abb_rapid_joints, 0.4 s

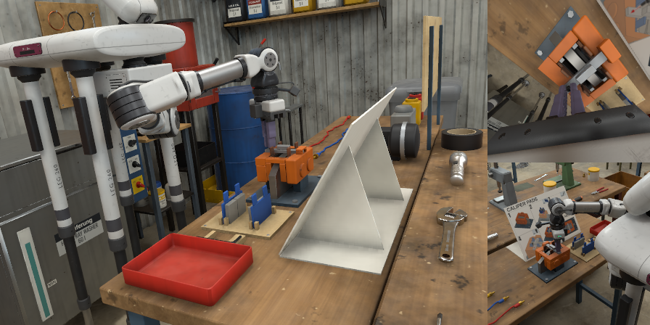R joints 63 104 -71 121 -68 98 4, 621 2 138, 0 0 -100, 85 -53 0, 9. Torso joints 579. Base. Camera 1107 -962 400, -49 82 -28, 87 48 -11
MoveAbsJ [63.3,103.5,-71.0,121.5,-68.4,98.5,4.1], vmax, fine, tool0;
g_MoveTo 8.5;
Set_torso [579.4];
Set_base [0.0,0.0,0.0];

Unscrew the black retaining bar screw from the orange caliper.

MoveAbsJ [63.2,102.7,-70.7,121.6,-69.0,99.4,-52.4], vmax, fine, tool0;
g_MoveTo 0.0;
